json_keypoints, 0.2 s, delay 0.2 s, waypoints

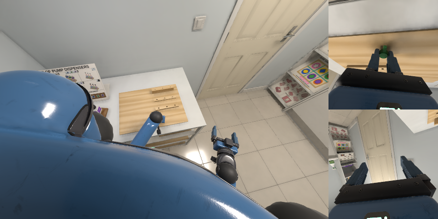R 392 -203 224, 94 4 -34, -4 100 0, 94. L 385 199 37, 33 11 -94, -32 95 0, 24. Base. Camera 90 26 817, 44 19 -88, 40 -92 0
{"right": {"points": [279.2, -206.8, 265.7, 394.0, -259.5, 224.5, 389.6, -145.6, 224.5]}, "left": {"points": [345.4, 185.6, 149.4, 377.5, 219.8, 36.6, 391.8, 177.7, 36.8]}, "base": [0.0, 0.0, 0.000]}

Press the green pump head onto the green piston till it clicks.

{"right": {"points": [279.2, -206.9, 266.2, 393.9, -259.6, 225.0, 389.6, -145.6, 225.0]}, "left": {"points": [334.6, 287.9, 205.9, 370.2, 310.9, 93.1, 376.9, 291.7, 93.2]}}
